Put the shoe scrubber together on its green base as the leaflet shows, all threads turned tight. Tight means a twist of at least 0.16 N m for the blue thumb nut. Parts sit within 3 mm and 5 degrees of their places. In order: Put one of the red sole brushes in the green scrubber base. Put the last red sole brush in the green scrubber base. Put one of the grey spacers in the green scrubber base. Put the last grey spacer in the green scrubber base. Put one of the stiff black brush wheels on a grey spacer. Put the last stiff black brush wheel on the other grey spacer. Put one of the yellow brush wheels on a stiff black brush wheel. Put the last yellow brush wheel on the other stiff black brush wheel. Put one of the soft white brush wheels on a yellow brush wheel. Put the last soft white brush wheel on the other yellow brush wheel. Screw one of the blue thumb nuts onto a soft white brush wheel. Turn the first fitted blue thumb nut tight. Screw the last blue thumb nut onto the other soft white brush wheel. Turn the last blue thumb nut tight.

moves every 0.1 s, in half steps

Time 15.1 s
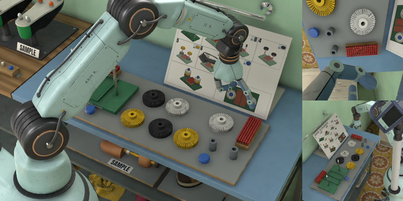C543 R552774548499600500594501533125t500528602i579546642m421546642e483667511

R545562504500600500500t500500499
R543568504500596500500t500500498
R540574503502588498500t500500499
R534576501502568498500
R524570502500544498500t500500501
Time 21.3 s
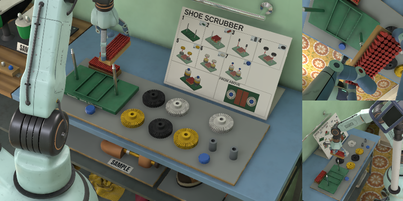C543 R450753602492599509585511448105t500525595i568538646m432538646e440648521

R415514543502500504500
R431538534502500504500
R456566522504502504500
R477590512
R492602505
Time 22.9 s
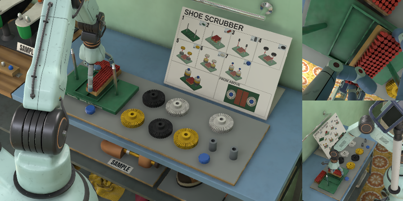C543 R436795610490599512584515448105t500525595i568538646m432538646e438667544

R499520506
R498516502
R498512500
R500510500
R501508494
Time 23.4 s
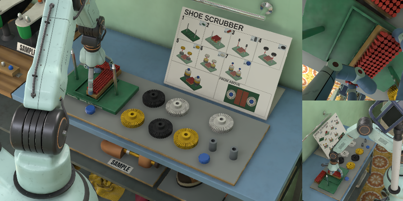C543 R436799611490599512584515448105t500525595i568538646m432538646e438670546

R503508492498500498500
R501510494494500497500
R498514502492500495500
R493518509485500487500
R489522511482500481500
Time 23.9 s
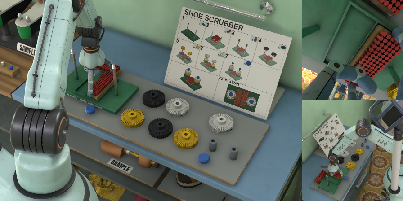C543 R436803610496600504585506448105t500525595i568538646m432537646e436674549

R493514509489500487500
R498506504497500494500
hold
hold
R500496500504500504500
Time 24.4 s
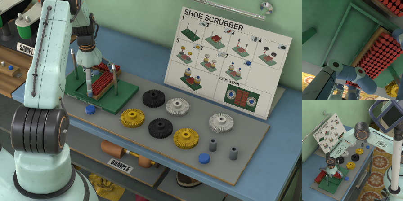C543 R435804611502600499585497447106t500525595i568539646m431539645e433677552

R502488498506500505500
R504476496513500511500
R506468495517498517500
R506472495513498513500
R504478498507500507500
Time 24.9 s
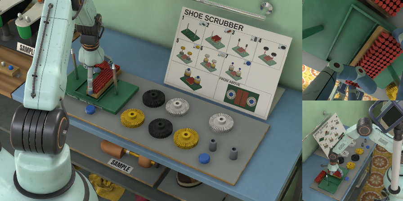C543 R436798610492599510585511449105t500525595i568538646m431539645e437670546

R502488498502500504500
hold
R500500500
hold
hold
R500504502500500502500
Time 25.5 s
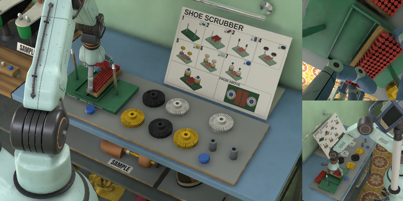C543 R436797610491599511585514449105t500525595i568538646m431539645e437669545

R500508502
R500510502500500502500
R500508500
R502508496
R503508492
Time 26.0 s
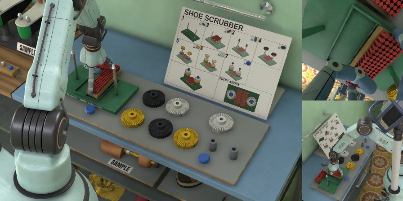C543 R436799610489599511585515449105t500525595i568538646m431539645e438670546

R501510494496502498500
R498512500492502495500
R493518509485500485500
R489520511482500479500
R493514509489500487500
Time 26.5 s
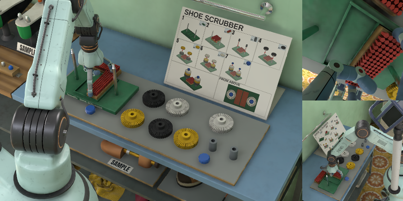C543 R435803611499600501585502447105t500525595i569538646m432538646e434675551

hold
hold
Rt500500501i504502499m494503498
R500500500500500500500t500501501i509506496m490506495
Ri510506495m490506495
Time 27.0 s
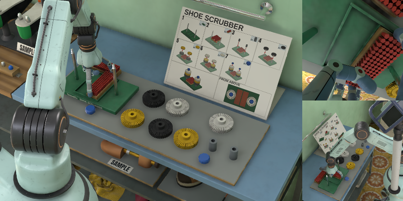C543 R435804611500600499585499447111t500526596i571541645m427541644e434676551

R500502500t500501501i508505496m493505496
Rt500501501i502502499m499501500
Rt500501502i499500501m502500502
Rt500501503
Ri499499502m501500502
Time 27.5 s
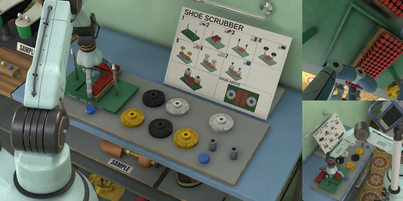C543 R435804611500600499585499447121t500528599i577544642m423544642e434677552

Rt500501503i500500501
Rt500501503i501500500m498501499
Ri502501499m498501499
Rt500499499
R500496500t500498500
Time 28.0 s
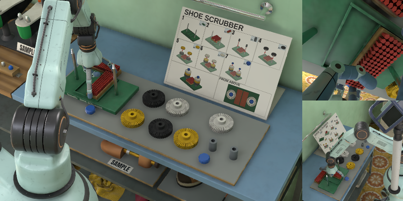C543 R435804611500600499585499447124t500528601i578545642m421546642e434677552

R500486500
R500474500t500499499
R501452506
R501436516500492500500t500500497
R505444530500460500500t500500497
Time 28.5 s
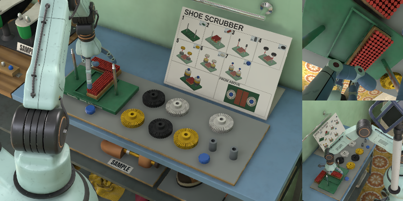C543 R436792614500600500588500453124t500527599i579545642m421546642e433671548

R506466542500428500500t500500499
R506484548500408500500t500501501
R506496546500398500500t500501503
R506508542500394500500t500501504
R505518538500396500500
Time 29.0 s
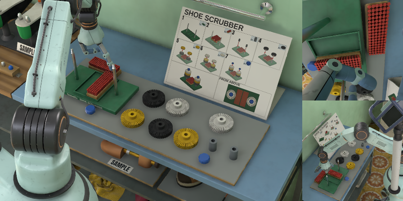C543 R437790626500600499591500542124t500528602i579545642m421546642e433678552

R505528532502400500500
R504536524502410500500
R501534514502440500500
R501528506502472500500
R500516502500490500500t500499498
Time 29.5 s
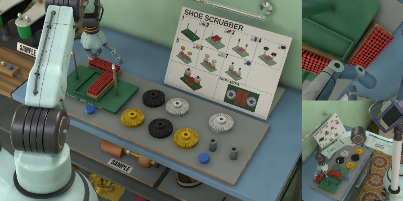C543 R438799630500600500553500585124t500528603i579545642m421546642e434686557

R500504500500498500500
Rt500499498
Rt500500498
R502502500t500500499
R502518500500502500500t500501500
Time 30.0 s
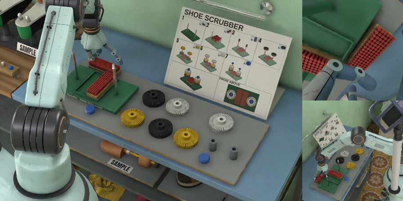C543 R438799630500600500553500585124t500527599i579545642m421546642e434687557

R502532502500504500500t500501502
R502538502500504500500t500501503
R502536500
R500526500
R500514500
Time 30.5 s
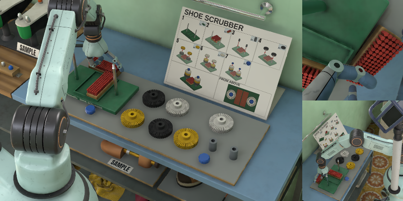C543 R438808630500600500555500584125t500529603i579545642m421546642e434693560

R500508500t500499498
hold
hold
Rt500500498
Rt500500499i494497503m505497503
Rt500500501i492496504m507496504
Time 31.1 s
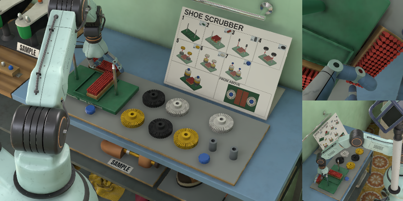C543 R438809630500600500555500584123t500528599i578545642m421545642e434693560

Ri492496504
Rt500500503i494497502m505497502
Rt500500501i496497501
Rt500499499i497498501m503499501
Rt500499499i496497501m503498501
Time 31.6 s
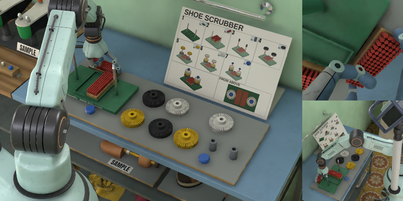C543 R438809630500600500555500584111t500528602i569540646m429541646e434693560

Rt500499499i496497501
Rt500499498i496498501m502499500
Ri495498501
Rt500500497i494499501
Rm503500501
Ri496500501m504499501
R500498500
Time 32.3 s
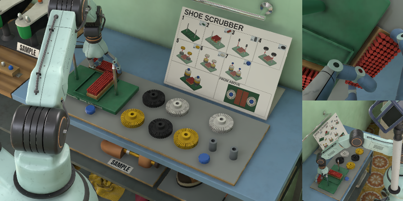C543 R438809630500600500555500584107t500527598i566537647m428540645e434693560

R500488500
R500472500
R500448500500498500500
R500424500500494500500
R500408498498480498500
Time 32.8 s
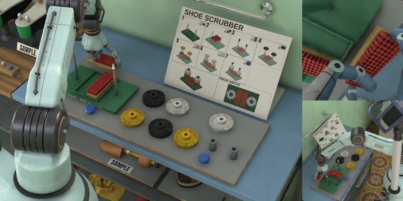C543 R438798630500600500553500585107t500527597i567537647m429540645e434686557

R500400498496466496500
R498398496496452496500
R499400490494440499500
R500400480492434499500
R501406466492434499500
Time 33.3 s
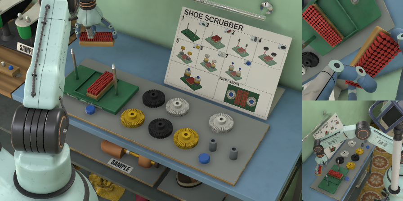C543 R438770628503600496508503600107t500527597i567537647m429540645e432673549

R501418448492434499500
R500438434492438499500
R500468434492446499500
R501502442492452501500
R502542458492450501500
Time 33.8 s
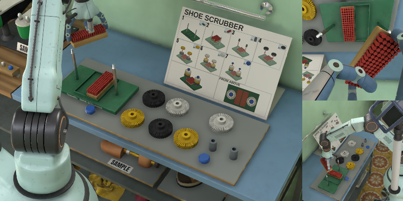C543 R439757612506599492453510588107t500527597i567537647m429540645e432658537

R502574474492448501500
R501592486490448501500
R500598496492450503500
R500594500494462503500
R500582500496478500500
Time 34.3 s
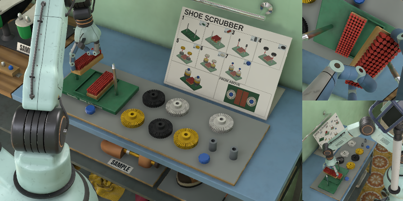C543 R439781608509599488419515557107t500527597i567538647m429540645e432667544

R500556502500490500500
R500534500
R500516498
R500504500500500500500
hold
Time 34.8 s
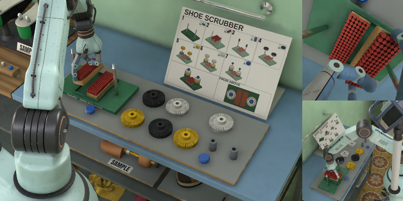C543 R439790608510599488417515553107t500527597i567538647m429540645e432671548

hold
R500508500
R502520500500500502500
R504526500
R504528498
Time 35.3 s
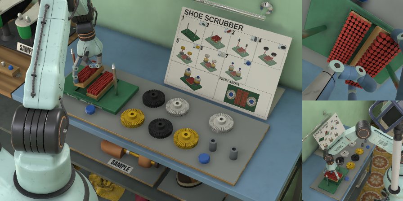C543 R439794608509599487416514553107t500527597i567538647m429540645e433673550

R502522498
R502516498
R502512500
R500510500
R497508506
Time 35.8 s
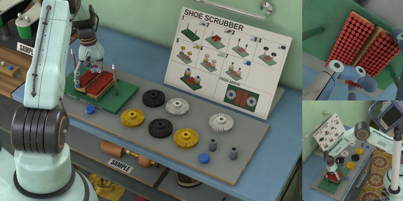C543 R440799607509599488416514553107t500527597i567538647m429540645e433676551

R497506508502500500500
R498508504504500502500
R502512498509500507500
R507518491515500515500
R511520489518500519500
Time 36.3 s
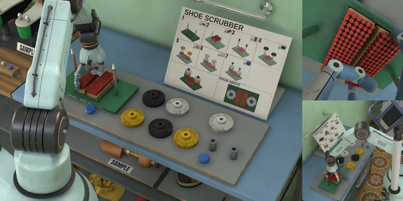C543 R440802608503600494416506553107t500527597i567538646m429540645e435676551

R509512491513502513500
hold
hold
hold
Rt500499499i504502499m494504497
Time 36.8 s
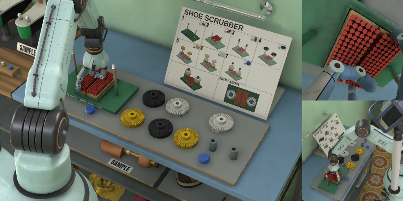C543 R441804607498600500416498554107t500527597i567538646m429540645e438674549

Ri509505496m490506494
Ri510506495m490506494
Ri507504497m494504497
R500502500i502502500m500500501
Rm503499503
